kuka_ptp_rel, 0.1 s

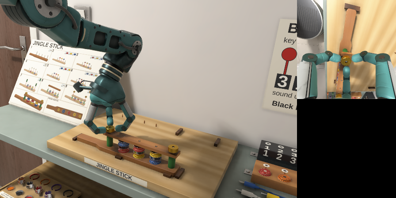R joints 8 44 33 7 -111 12, 538 -52 89, 9 -3 -100, 94 -33 9, 31, tips 0 -24 136, 20 12 136, -20 12 136. Torso joints 827. Base. Camera 17 -461 414, 82 46 -33, 50 -86 5

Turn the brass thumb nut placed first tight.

PTP_REL {A1 -0.17, A2 0.13, A3 -0.19, A4 -1.09, A5 0.12, A6 -1.99}
GRIP(30.9)
